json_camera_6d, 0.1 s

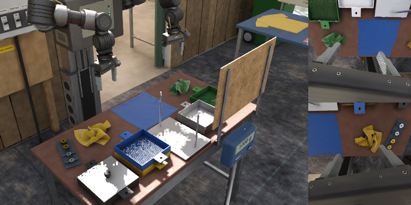R -215 -89 1482, -1 84 55, -53 46 -71, 93. L 97 -249 1685, 0 83 55, -83 30 -47, 92. Base. Camera 1049, 1 -83 -55
{"right": {"position": [-0.215, -0.089, 1.482], "rotation": [0.847, 0.299, -0.440, -0.532, 0.461, -0.710], "gripper": 0.093}, "left": {"position": [0.097, -0.249, 1.685], "rotation": [0.556, 0.460, -0.692, -0.831, 0.304, -0.466], "gripper": 0.092}, "base": [0.000, 0.000, 0.000]}

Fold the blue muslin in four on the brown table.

{"right": {"position": [-0.207, -0.092, 1.516], "rotation": [0.916, 0.228, -0.331, -0.401, 0.500, -0.767], "gripper": 0.086}, "left": {"position": [0.079, -0.240, 1.709], "rotation": [0.428, 0.500, -0.753, -0.904, 0.233, -0.359], "gripper": 0.085}, "base": [0.000, 0.000, -0.001]}
